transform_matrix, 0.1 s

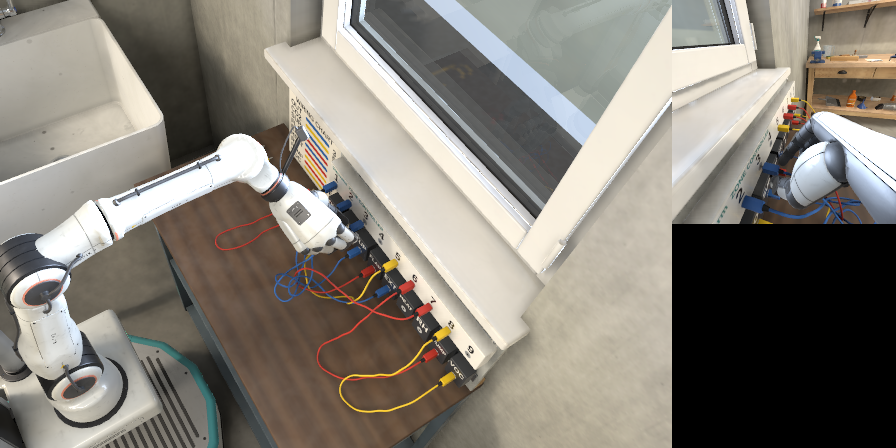R 692 -108 190, 61 -3 -79, -5 -100 0, 9, tips 22 45 176, 22 89 178, 9 62 100, -14 58 89, -31 56 81. Base. Camera 226 -631 1248, 35 43 -83, 83 -56 7
matrix: 0.792 -0.053 0.608 0.692 -0.043 -0.999 -0.031 -0.108 0.609 -0.001 -0.793 0.190; gripper: 0.009; thumb: 0.022 0.045 0.176; index: 0.022 0.089 0.178; middle: 0.009 0.062 0.100; ring: -0.014 0.058 0.089; little: -0.031 0.056 0.081
base: 0.000 0.000 0.000

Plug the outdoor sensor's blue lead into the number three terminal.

matrix: 0.767 -0.040 0.640 0.684 -0.033 -0.999 -0.023 -0.107 0.641 -0.004 -0.768 0.187; index: 0.022 0.088 0.178; middle: 0.008 0.062 0.104; ring: -0.014 0.057 0.093; little: -0.031 0.057 0.083
